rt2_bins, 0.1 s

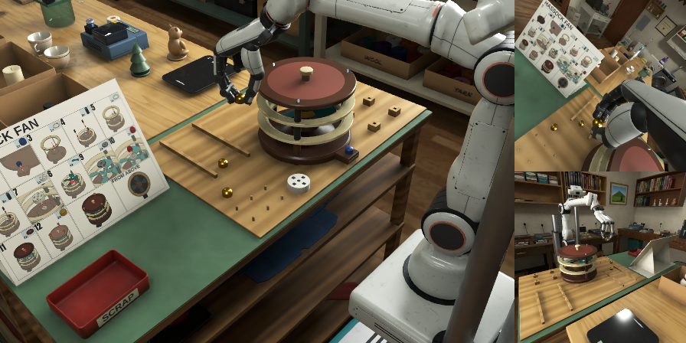R 561 133 249, -1 0 -100, 96 27 -1, 17, tips 22 49 176, 34 86 177, 9 87 177, -14 61 80, -31 59 72. Base. Camera -240 860 883, 56 -54 -62, -71 -70 -3

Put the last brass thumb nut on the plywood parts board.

0 123 131 119 128 128 109 251 128 128 128 128 128 128 128 128 128 128 128 128 128 128 128 128 128 128
